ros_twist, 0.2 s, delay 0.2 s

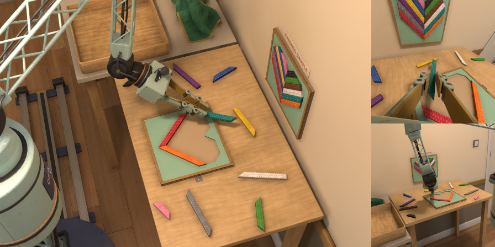R 697 187 890, 71 -42 -56, -51 -86 -1, 19. Camera 363 -850 2343, 15 56 -82, 95 -30 -3

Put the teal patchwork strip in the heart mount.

twist: {linear: {x: -0.163, y: -0.151, z: -0.022}, angular: {x: 0.02, y: 0.04, z: -0.38}}
gripper: {position: 0.000}
